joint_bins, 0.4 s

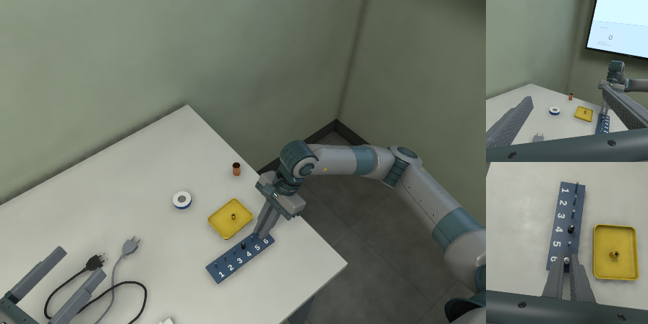R joints 63 34 -53 114 -96 93 -15, 556 -77 33, 3 42 -90, 100 -6 0, 11. L joints 46 39 3 83 -66 86 -29, 674 323 246, 30 -95 -7, -90 -30 31, 128. Torso joints 602. Camera 216 253 973, 47 -38 -80, -66 -75 -3

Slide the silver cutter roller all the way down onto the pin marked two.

133 127 130 128 133 131 131 0 128 128 128 128 128 128 128 255 128
